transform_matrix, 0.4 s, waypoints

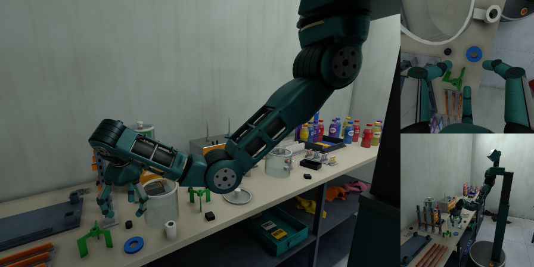R 331 445 124, 6 5 -100, -92 38 -4, 68, tips 0 -42 153, 37 21 152, -37 21 153. Base. Camera -185 466 452, 86 -45 -24, -47 -88 -4
matrix: -0.382 -0.922 0.060 0.331 -0.922 0.384 0.049 0.445 -0.068 -0.036 -0.997 0.124; gripper: 0.068; thumb: 0.000 -0.042 0.153; index: 0.037 0.021 0.152; middle: -0.037 0.021 0.153
base: 0.000 0.000 0.000

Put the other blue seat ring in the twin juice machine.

matrix: -0.567 -0.824 0.007 0.317 -0.824 0.567 0.001 0.446 -0.005 -0.005 -1.000 0.047; index: 0.037 0.022 0.152
